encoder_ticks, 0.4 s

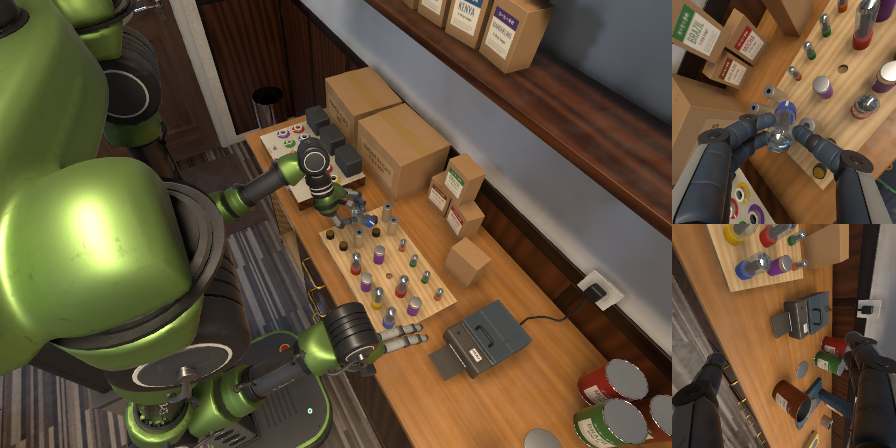R joints 6 -29 141 0 -109 0, 362 -248 206, 68 -7 -73, 73 -8 68, 126, tips 0 -75 146, 12 74 147, -12 74 147. L joints -7 -10 122 24 -107 32, 475 127 186, 63 -11 -77, -71 -47 -52, 19, tips 0 18 144, 12 -17 146, -12 -20 146. Torso joints 781. Base. Camera 160 -416 996, 25 53 -81, 90 -44 -2
2111,1716,3650,2049,810,2052,126,0,-75,146,12,74,147,-12,74,147,1973,1939,3439,2316,832,2417,19,0,18,144,12,-17,146,-12,-20,146,781,0,0,2048

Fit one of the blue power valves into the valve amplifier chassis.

2111,1716,3650,2049,810,2052,126,0,-75,146,12,74,147,-12,74,147,2032,1904,3472,2139,831,2161,4,0,-10,130,12,7,135,-12,5,135,781,0,0,2048
